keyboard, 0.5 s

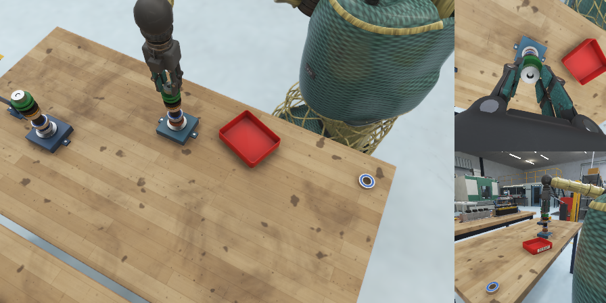R -155 736 629, 0 100 0, 94 0 -33, 34. Camera 966, 1 87 49, 100 -1 0

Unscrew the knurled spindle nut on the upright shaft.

> e47 z12
